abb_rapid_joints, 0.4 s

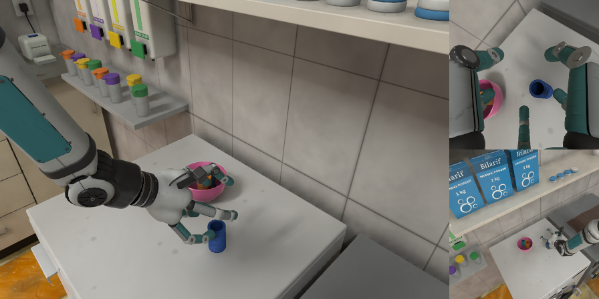R joints 20 53 106 -143 35 -16, 657 -315 983, 55 -58 -60, -41 43 -80, 98, tips 0 -57 147, 54 -18 147, 33 46 147, -33 46 146, -54 -18 147. Torso joints 849. Camera 201 -461 1437, 80 21 -56, 25 -97 -1
MoveAbsJ [20.4,53.0,106.1,-142.8,35.4,-15.6], vmax, fine, tool0;
g_MoveTo 97.8;
Set_thumb [0.0,-56.9,146.9];
Set_index [54.4,-17.6,146.6];
Set_middle [33.4,45.9,146.5];
Set_ring [-33.4,46.1,146.4];
Set_little [-54.5,-17.9,147.1];
Set_torso [849.0];

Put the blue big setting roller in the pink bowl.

MoveAbsJ [21.1,58.3,100.7,-143.7,35.3,-15.4], vmax, fine, tool0;
g_MoveTo 99.1;
Set_thumb [0.0,-57.1,146.9];
Set_index [54.8,-17.6,146.6];
Set_middle [34.4,46.9,146.5];
Set_ring [-33.6,46.4,146.4];
Set_little [-54.8,-18.1,147.1];
